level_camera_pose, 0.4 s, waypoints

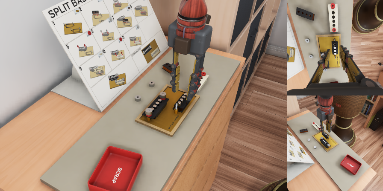R 107 475 615, 0 100 0, 86 0 -51, 35. Camera 1335, 0 63 77, 100 0 0
R527619404500600500586500449035

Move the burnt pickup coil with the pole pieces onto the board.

R527626404500600500586500449035
